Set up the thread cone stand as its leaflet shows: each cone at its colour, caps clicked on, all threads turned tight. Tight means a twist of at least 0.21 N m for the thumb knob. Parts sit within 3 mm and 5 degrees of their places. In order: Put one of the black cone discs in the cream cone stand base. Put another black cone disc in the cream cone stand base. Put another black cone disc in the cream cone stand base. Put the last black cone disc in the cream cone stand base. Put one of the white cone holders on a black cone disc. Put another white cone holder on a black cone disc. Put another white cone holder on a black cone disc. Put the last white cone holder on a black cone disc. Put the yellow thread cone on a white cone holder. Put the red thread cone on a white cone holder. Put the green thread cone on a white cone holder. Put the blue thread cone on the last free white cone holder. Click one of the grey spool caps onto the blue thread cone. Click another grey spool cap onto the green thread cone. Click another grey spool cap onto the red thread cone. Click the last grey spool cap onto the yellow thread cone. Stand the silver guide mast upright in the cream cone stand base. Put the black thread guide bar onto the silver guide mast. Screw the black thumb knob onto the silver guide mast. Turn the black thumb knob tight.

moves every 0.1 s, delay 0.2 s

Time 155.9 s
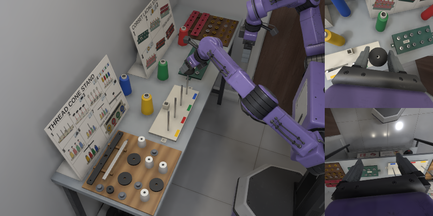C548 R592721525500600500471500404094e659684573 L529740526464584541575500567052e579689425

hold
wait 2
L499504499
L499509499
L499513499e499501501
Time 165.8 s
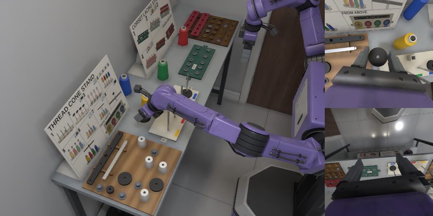C548 R592721525500600500471500404094e659684573 L482752470458584534563500578055e568698395

L547480550500497500500
L550481549500498500500
L552481546500498500500
L554482544500498500500
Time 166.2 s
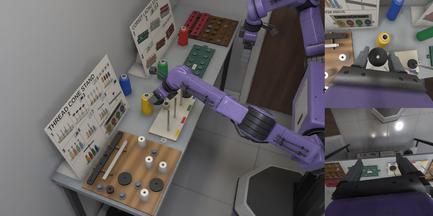C548 R592721525500600500471500404094e659684573 L496745488456584533560500580055e573689404

L552483540500498500500
L549488535500498500500
L536499525500498499500e516488517
L523510515
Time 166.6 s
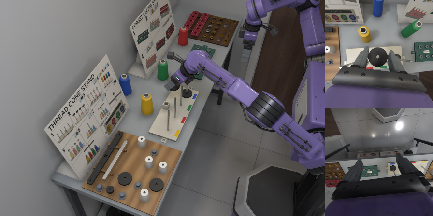C548 R592721525500600500471500404094e659684573 L511740500455584532559500581055e579682412

L510512507
hold
hold
hold
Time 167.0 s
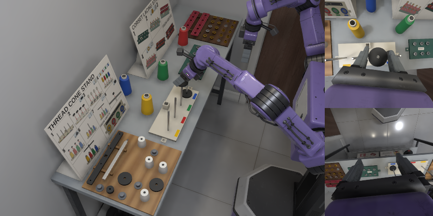C548 R592721525500600500471500404094e659684573 L521741507455584531557500582055e583680416

hold
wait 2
L500505499
L501509499
L501513499
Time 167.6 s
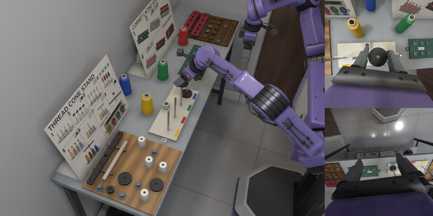C548 R592721525500600500471500404094e659684573 L521742507456584531557500582055e583680417

L500515499
L500519499
L500524500
L500533500
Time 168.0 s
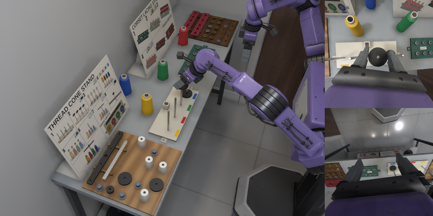C548 R592721525500600500471500404094e659684573 L521746507456584531557500582055e582680417

L500542500
L500550500
L500553500
L500550500
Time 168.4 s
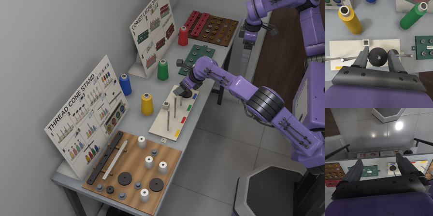C548 R592721525500600500471500404094e659684573 L521755507456584531557500582055e580683418

L500543499e496513513
L500534500e498509512
L500524500e499507509
L501514500e499504505
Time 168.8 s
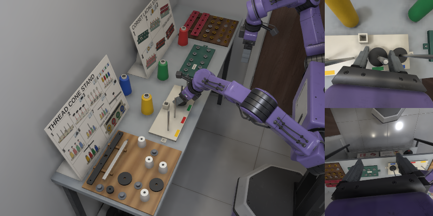C548 R592721525500600500471500404094e659684573 L521773507456584531557500582055e577688421

Le499503502
hold
hold
hold
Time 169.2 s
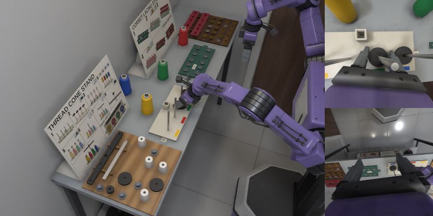C548 R592721525500600500471500404094e659684573 L521777507456584531557500582055e577690424

L500500500500500500511
hold
hold
hold
hold
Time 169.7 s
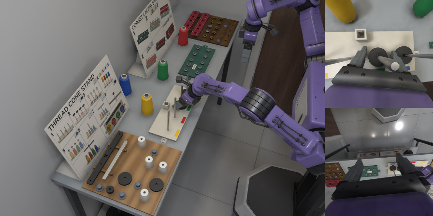C548 R592721525500600500471500404094e659684573 L521778507456584531557500582066e577690424

hold
L504492497
L508483493
L515469489
L521460484
L522455474500499500500
L519455464
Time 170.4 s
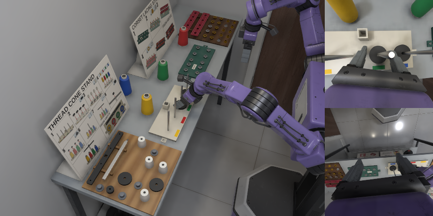C548 R592721525500600500471500404094e659684573 L522775506456584531557500582066e579687421

L508466451
L496479442
L484492436e505491448
L477499435499499500500e503498449
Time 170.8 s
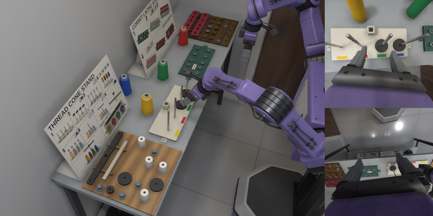C548 R592721525500600500471500404094e659684573 L529760497455584531557500582066e584676409

L473502435e501503451
L470502437e499509451
L467502438e498512454
L464503440
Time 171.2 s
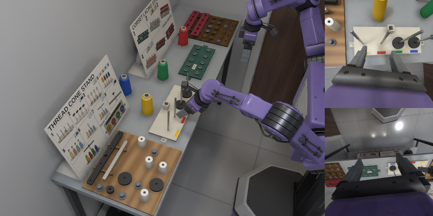C548 R592721525500600500471500404094e659684573 L524757477455584531556500583066e585675392

L461503442500499500500
L458503444
L456502446500499500500
L454502447
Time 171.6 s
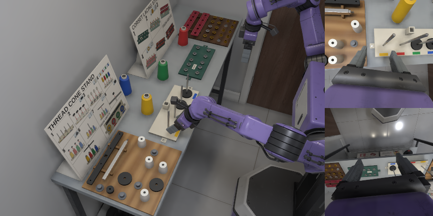C548 R592721525500600500471500404094e659684573 L512758455455584530556500583066e584679377

L452502449
L450502451500499500500
L448502453
L446502455
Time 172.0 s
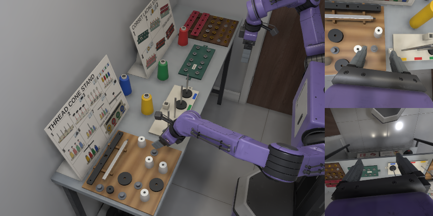C548 R592721525500600500471500404094e659684573 L497758438455584530555500583066e582687368

L445502457
L445502459500499501500
L447503462
L453505467
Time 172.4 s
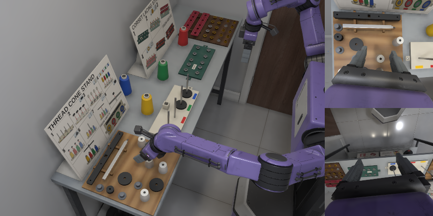C548 R592721525500600500471500404094e659684573 L480759423455584530555500584066e577696366

L466511477500499501500
L480516487
L491514495
hold
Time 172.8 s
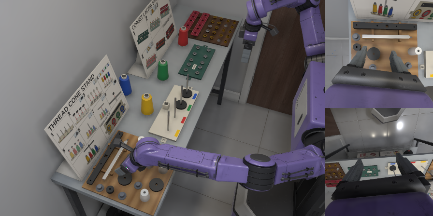C548 R592721525500600500471500404094e659684573 L466760413455584530554499584066e570705372

hold
hold
hold
hold
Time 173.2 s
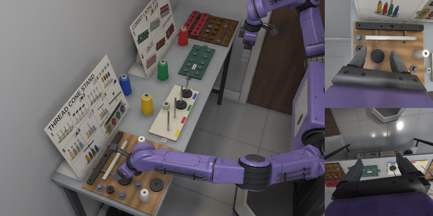C548 R592721525500600500471500404094e659684573 L462764410454584530554500584066e568708373

hold
L500509501
L500519502499500499500
L500529502
L500534502
L500531501
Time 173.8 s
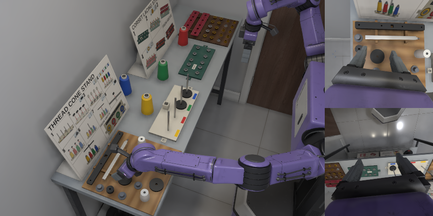C548 R592721525500600500471500404094e659684573 L462767411454584529554500584066e568709374

L501525500
L500515500
hold
hold
